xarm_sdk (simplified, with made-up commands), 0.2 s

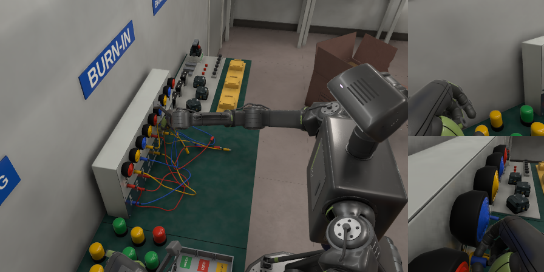R 688 -331 143, 61 -1 -79, -1 -100 1, 0, tips 15 38 105, 18 59 110, 6 45 63, -10 43 56, -22 42 51. L 562 302 239, 23 -51 -83, -95 8 -31, 10, tips 18 -30 106, 18 -65 108, 6 -44 74, -10 -40 67, -21 -39 59. Base. Camera 294 647 1030, 15 -73 -67, -98 -20 1
right.set_servo_cartesian([687.7, -330.7, 143.0, 179.6, -37.6, -0.1])
right.set_gripper_position(0)
right.move_thumb(14.9, 37.8, 105.4)
right.move_index(17.9, 58.7, 109.8)
right.move_middle(6.4, 45.2, 62.9)
right.move_ring(-9.9, 42.8, 55.8)
right.move_little(-21.8, 41.5, 51.0)
left.set_servo_cartesian([562.1, 301.7, 239.0, -159.5, -27.4, -104.9])
left.set_gripper_position(86)
left.move_thumb(17.8, -29.6, 106.3)
left.move_index(17.6, -64.9, 107.6)
left.move_middle(6.3, -43.6, 74.2)
left.move_ring(-9.9, -39.8, 66.5)
left.move_little(-21.3, -38.9, 59.4)
base.move(0.0, 0.0, 0.0)

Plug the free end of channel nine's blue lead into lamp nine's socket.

right.set_servo_cartesian([695.5, -323.6, 145.5, 179.8, -38.1, 0.5])
right.set_gripper_position(1)
right.move_thumb(21.9, 62.0, 87.1)
right.move_index(25.3, 31.6, 88.0)
right.move_middle(6.4, 45.5, 63.0)
right.move_ring(-10.0, 43.1, 55.4)
right.move_little(-20.9, 40.6, 51.8)
left.set_servo_cartesian([563.2, 302.0, 238.4, -159.6, -27.4, -104.8])
left.set_gripper_position(87)
left.move_thumb(17.7, -29.8, 106.3)
left.move_index(17.7, -65.2, 107.6)
left.move_middle(6.0, -43.9, 73.9)
left.move_ring(-10.0, -40.1, 66.1)
left.move_little(-21.6, -39.5, 59.4)
base.move(0.1, 0.0, 0.0)
